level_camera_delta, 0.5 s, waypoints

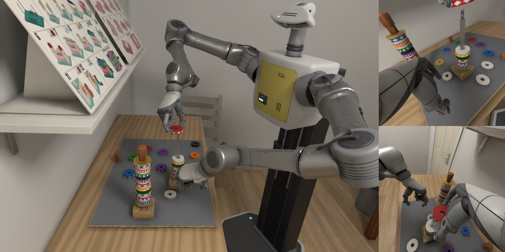R -28 447 885, 29 94 -16, -59 4 -81, 30, tips 14 18 123, 17 81 124, 7 49 68, -11 46 60. L 38 604 751, 12 94 32, 97 -5 -24, 39, tips 13 -13 128, 16 -88 130, 7 -47 80, -11 -43 71. Base. Camera 1569, 2 44 90, 100 -5 0

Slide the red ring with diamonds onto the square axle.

R511512492500501501485t502511498i501489497m500500500r500499500 L500500500500500500501t500500500i500500499m500500499r500500499 B500500500
